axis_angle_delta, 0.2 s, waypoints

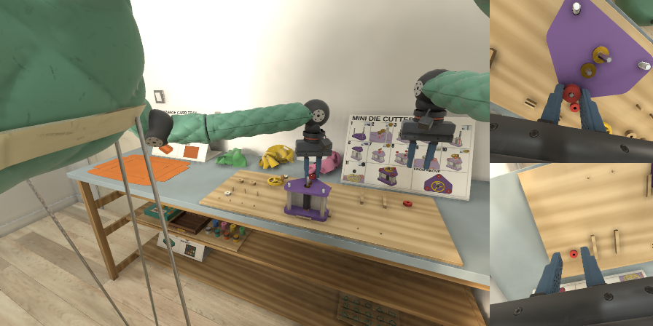R 687 -567 192, 0 0 -100, 4 100 0, 29. L 683 -275 121, 0 -1 -100, -33 94 0, 25. Base. Camera -77 -389 458, 84 41 -36, 42 -91 -5

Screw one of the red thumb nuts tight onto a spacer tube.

right position: 0.0 0.0 0.0
left position: 0.0 0.1 0.0; rotation: 0.00 0.00 -1.00 29.5; gripper: 0.0
base: 0.0 0.0 0.0
